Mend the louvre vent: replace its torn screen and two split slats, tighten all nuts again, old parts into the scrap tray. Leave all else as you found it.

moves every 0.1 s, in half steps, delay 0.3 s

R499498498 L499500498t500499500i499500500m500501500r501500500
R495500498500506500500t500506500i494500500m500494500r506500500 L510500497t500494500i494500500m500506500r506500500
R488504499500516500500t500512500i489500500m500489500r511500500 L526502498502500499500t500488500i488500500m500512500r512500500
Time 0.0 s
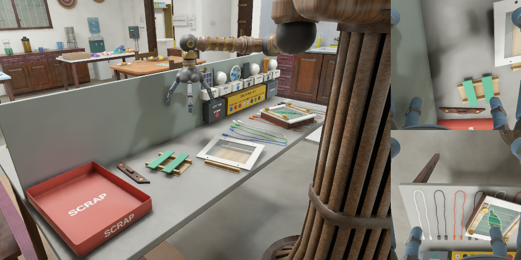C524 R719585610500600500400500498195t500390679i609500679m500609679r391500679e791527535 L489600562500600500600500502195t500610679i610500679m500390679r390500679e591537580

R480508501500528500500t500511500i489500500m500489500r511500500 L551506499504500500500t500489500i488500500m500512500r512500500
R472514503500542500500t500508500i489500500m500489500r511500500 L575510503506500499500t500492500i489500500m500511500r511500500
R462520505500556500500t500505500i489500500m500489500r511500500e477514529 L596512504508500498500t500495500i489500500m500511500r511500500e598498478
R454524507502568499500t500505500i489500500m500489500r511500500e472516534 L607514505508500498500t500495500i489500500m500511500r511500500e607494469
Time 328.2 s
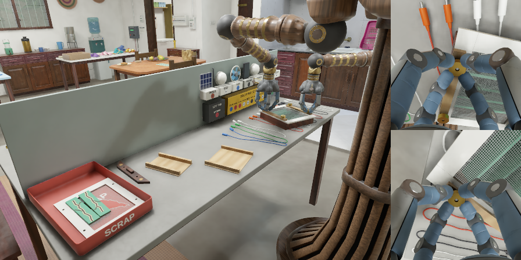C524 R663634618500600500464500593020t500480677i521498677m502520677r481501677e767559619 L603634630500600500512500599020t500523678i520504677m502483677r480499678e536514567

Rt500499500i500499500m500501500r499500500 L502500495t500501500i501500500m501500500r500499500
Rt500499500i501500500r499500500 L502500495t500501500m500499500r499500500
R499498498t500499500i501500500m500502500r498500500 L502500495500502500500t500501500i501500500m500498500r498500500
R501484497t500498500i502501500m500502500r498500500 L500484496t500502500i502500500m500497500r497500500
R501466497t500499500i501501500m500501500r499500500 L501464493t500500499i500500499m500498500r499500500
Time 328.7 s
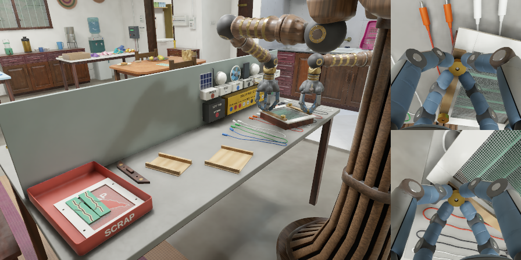C524 R663633619500600500464500593023t500479678i522498678m502521677r480501678e767559619 L604634630500600500512500599023t500525679i522503678m502483677r479500678e536514567

R518444500t500493500i507501500m499507500r492500500 L498448465t500506500i507499500m499490501r492500500e482464482
R538428504500500500500t500487501i513501501m499514501r486499501 L497440430t500512500i513498500m499484501r486500500e471450470
R557416507t500483501i518501501m499519502r481499501 L496434406t500516501i518498502m499480502r482500501e463444458
R567412509t500482500i519501501m499520501r480499501 L497434394t500517500i520498501m499479501r480500501e459442449
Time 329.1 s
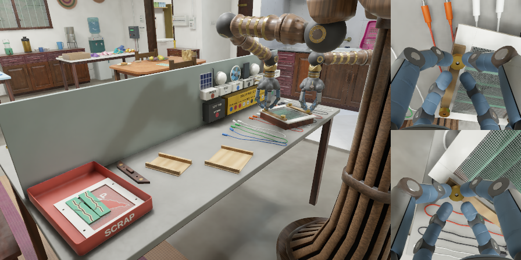C524 R664629619500600500464500593027t500477678i524499678m502523677r478501678e767558620 L604629628500600500513500599027t500526678i523503677m502480677r477500678e535512566

R565416510t500482500i519501501m499520501r480500501 L495436391t500517500i520499501m499480501r481500501e462440445
R558424509t500482500i519500500m499519500r481500500 L495436391t500517500i519499500m499480500r481500500e465442444
R546442506i513500500m500512500r487500500 L495440395t500511500e471448445
R530462505i507500500m500506500 L495444404t500505500e474454448
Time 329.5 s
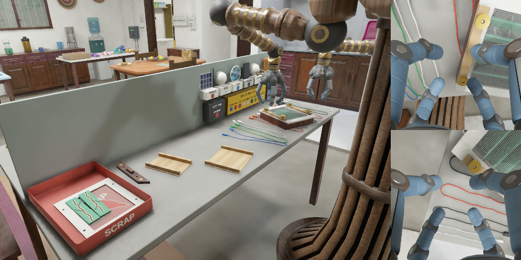C524 R677611621500600501464499593069t500456679i544500679m501544679r457500679e779547616 L603615608500600501513499599070t500546679i544501679m501457678r456500679e527499557

R514480502 L496458424m500497500e474482457
L497472448e470514466
L497486472e480524483
R497498499500500500500 L499494489e491518496
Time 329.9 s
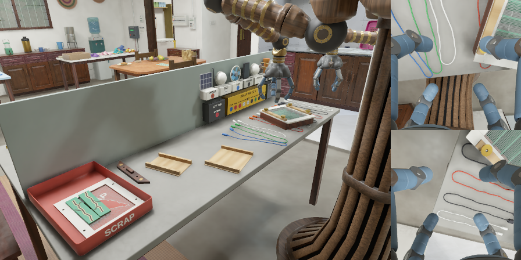C524 R686600622500600500464499593099t500441679i559500679m500559679r441500679e788539611 L602602587500600501513499599099t500560679i559500679m500441678r441500679e520486544

Le499508503
hold
hold
hold
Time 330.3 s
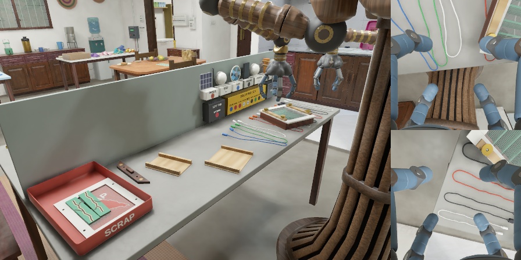C524 R686599623500600500464500593099t500441679i560500679m500559679r441500679e789539611 L602600582500600500513500599100t500560679i559500679m500440678r440500679e516488539

hold
hold
hold
hold
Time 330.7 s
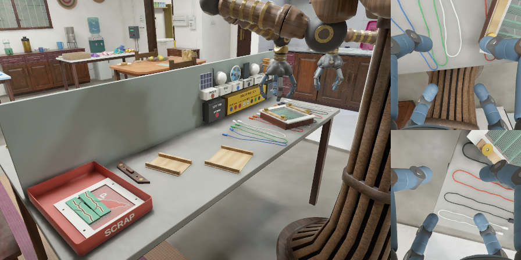C524 R686599622500600500464500593099t500441679i560500679m500559679r441500679e789539611 L602600582500600500513500599100t500560679i559500679m500440678r440500679e516488540

hold
hold
hold
hold
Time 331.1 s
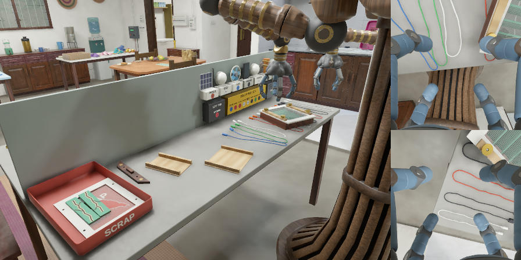C524 R686599623500600500464500593099t500441679i560500679m500559679r441500679e789539611 L602600582500600500513500599100t500560679i559500679m500440678r440500679e516488540

hold
hold
hold
hold
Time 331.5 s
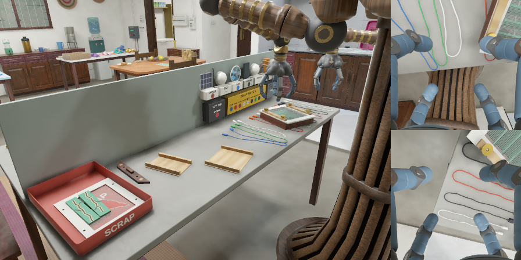C524 R686599622500600500464500593099t500441679i560500679m500559679r441500679e789539611 L602600582500600500513500599100t500560679i559500679m500440678r440500679e516488540

done
